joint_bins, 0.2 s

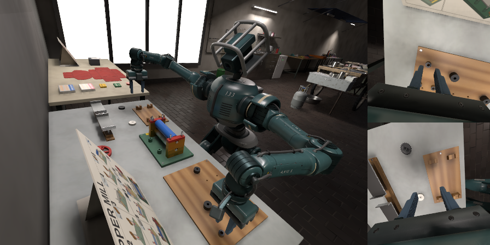R joints 132 66 -115 97 -73 102 -60, 426 -380 160, 0 -1 -100, -100 1 0, 55. L joints 97 65 -91 80 92 -96 15, 489 443 53, -1 1 -100, -1 -100 -1, 28. Torso joints 266. Base. Camera 790 593 522, -53 -70 -48, -82 56 11

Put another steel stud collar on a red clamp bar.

128 128 128 128 128 128 128 128 122 130 127 130 126 135 128 64 128 128 128 128
